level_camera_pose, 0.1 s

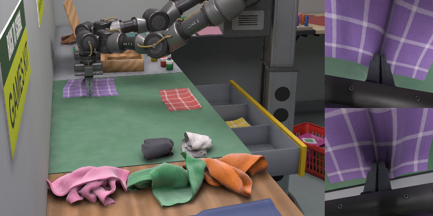R -331 623 2109, 0 100 0, -98 0 -17, 2. L -300 623 1915, 0 100 0, 98 0 17, 2. Base. Camera 1437, 0 34 94, 100 1 0
R417656777500600500402500483002 L425656729500600500598500517002 B500500500

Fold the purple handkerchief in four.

R417652777500600500401500483000 L425652729500600500598500517000
